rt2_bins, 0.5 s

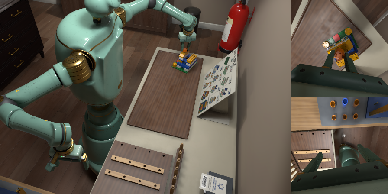R 158 -562 225, 0 0 -100, -99 -17 0, 110. L 450 509 147, 0 1 -100, 89 46 0, 31. Base. Camera 546 -927 1091, -18 68 -72, 96 28 2

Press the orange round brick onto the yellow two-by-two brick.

0 128 128 128 128 128 128 0 128 130 124 128 129 123 255 128 128 128
